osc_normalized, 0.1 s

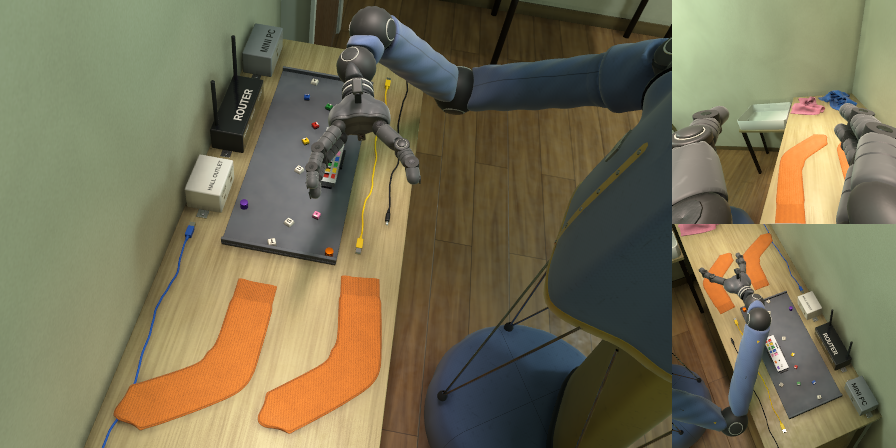R 532 238 319, -47 88 -11, 87 44 -21, 147, tips 0 -86 177, 15 84 179, -15 84 179. Camera 315 925 1098, 22 -58 -79, -89 -44 8

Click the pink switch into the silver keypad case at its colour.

[0.011, -0.011, -0.022, -0.047, -0.154, 0.009, -0.70, 0.000, 0.013, -0.002, 0.000, -0.020, -0.002, 0.000, -0.020, -0.002]
